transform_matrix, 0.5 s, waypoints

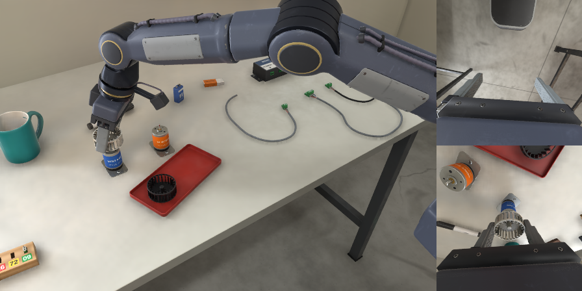R 443 -775 886, 20 -24 -95, 78 62 1, 59. L 446 -4 1117, 0 0 -100, 0 100 0, 110. Camera 690 -163 1389, -52 -56 -65, -74 67 1
right matrix: -0.589 0.784 0.199 0.443 0.746 0.621 -0.239 -0.775 -0.311 0.008 -0.950 0.886; gripper: 0.059
left matrix: -1.000 0.000 -0.001 0.446 0.000 1.000 0.002 -0.004 0.001 0.002 -1.000 1.117; gripper: 0.110

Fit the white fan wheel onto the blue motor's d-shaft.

right matrix: -0.589 0.783 0.199 0.443 0.746 0.621 -0.239 -0.775 -0.311 0.007 -0.950 0.881; gripper: 0.043
left matrix: -1.000 0.000 0.000 0.446 0.000 1.000 0.001 -0.003 0.000 0.001 -1.000 1.117
